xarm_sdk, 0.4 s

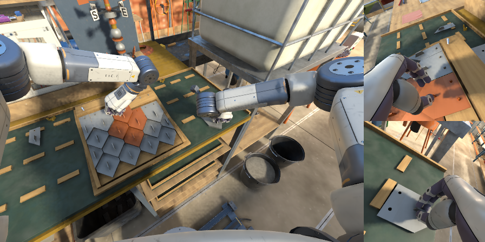R 567 -203 42, 17 2 -99, 43 -90 6, 2, tips 15 37 124, 24 54 125, 7 54 125, -10 40 66, -22 39 60. L 577 218 133, 26 24 -94, 55 -84 -7, 21, tips 14 -28 124, 23 -65 126, 6 -65 125, -10 -40 59, -21 -39 54. Base. Camera 127 -7 558, 65 -5 -76, -8 -100 0
right.set_servo_cartesian([566.8, -203.5, 42.0, 176.5, -9.2, 25.9])
right.set_gripper_position(15)
right.move_thumb(15.4, 37.3, 124.3)
right.move_index(23.7, 54.1, 125.4)
right.move_middle(6.8, 53.9, 125.1)
right.move_ring(-10.0, 39.9, 66.2)
right.move_little(-21.5, 38.7, 59.6)
left.set_servo_cartesian([576.7, 217.7, 133.1, -175.9, -20.2, 31.7])
left.set_gripper_position(189)
left.move_thumb(14.4, -28.3, 123.9)
left.move_index(22.9, -64.8, 126.0)
left.move_middle(6.1, -64.5, 125.2)
left.move_ring(-9.7, -40.0, 59.2)
left.move_little(-21.3, -38.9, 54.0)
base.move(0.0, 0.0, 0.0)

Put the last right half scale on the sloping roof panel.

right.set_servo_cartesian([566.5, -202.4, 40.8, 176.6, -9.2, 25.9])
right.set_gripper_position(0)
right.move_thumb(16.3, 49.7, 120.7)
right.move_index(22.6, 48.0, 123.4)
right.move_middle(6.0, 48.2, 122.6)
right.move_ring(-10.0, 39.9, 63.2)
right.move_little(-20.5, 38.7, 56.6)
left.set_servo_cartesian([565.3, 306.8, 151.1, -176.3, -18.3, 30.8])
left.set_gripper_position(178)
left.move_thumb(15.4, -29.2, 124.3)
left.move_index(23.7, -64.6, 125.0)
left.move_middle(6.1, -64.1, 124.9)
left.move_ring(-9.7, -40.4, 62.9)
left.move_little(-20.8, -38.9, 57.6)
